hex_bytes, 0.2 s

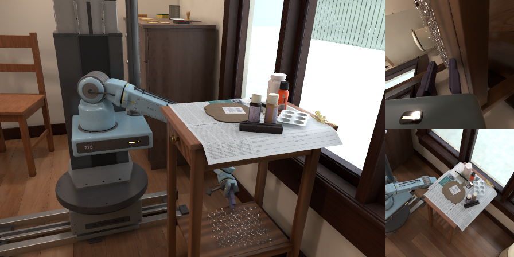R 198 815 1104, 12 42 -90, -7 91 42, 25. Base. Camera 833, 1 38 92, 100 -3 0

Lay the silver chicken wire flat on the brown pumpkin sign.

8027CB887800800800A5F800800800
